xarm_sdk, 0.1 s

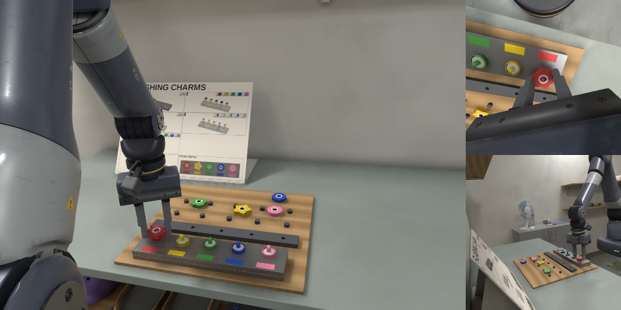R 443 93 54, 0 0 -100, -49 87 0, 34. Base. Camera -50 -216 417, 90 26 -36, 26 -96 -5
arm.set_servo_cartesian([442.8, 92.9, 53.5, 180.0, -0.1, -150.5])
arm.set_gripper_position(264)
base.move(0.0, 0.0, 0.0)

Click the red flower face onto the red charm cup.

arm.set_servo_cartesian([442.4, 93.8, 51.1, 180.0, -0.1, -150.5])
arm.set_gripper_position(7)
base.move(-0.1, 0.0, 0.0)
